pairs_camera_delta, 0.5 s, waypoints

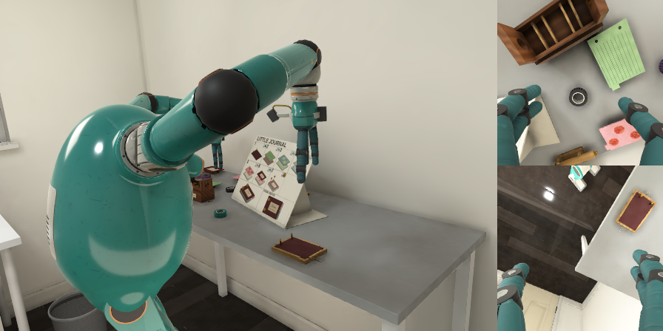R 128 3 850, 6 97 25, 28 -25 93, 126, tips 0 -75 146, 12 74 147, -12 74 147. L -145 -11 1753, 5 98 21, -19 -19 96, 97, tips 0 58 145, 12 -57 147, -12 -57 147. Base. Camera 539, -6 -97 -24

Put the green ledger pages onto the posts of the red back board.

R: position x=+0 y=+0 z=+0 rotation rx=+0.0 ry=-0.1 rz=+0.0 index index_x=+0 index_y=+0 index_z=+0 middle middle_x=+0 middle_y=+0 middle_z=+0 | L: position x=-63 y=+71 z=+73 rotation rx=-1.8 ry=-30.5 rz=-7.7 grip=+1 thumb thumb_x=+0 thumb_y=+0 thumb_z=+0 index index_x=+0 index_y=+0 index_z=-1 middle middle_x=+0 middle_y=+0 middle_z=-1 | base forward=+0 left=+0 turn_left=+0.0
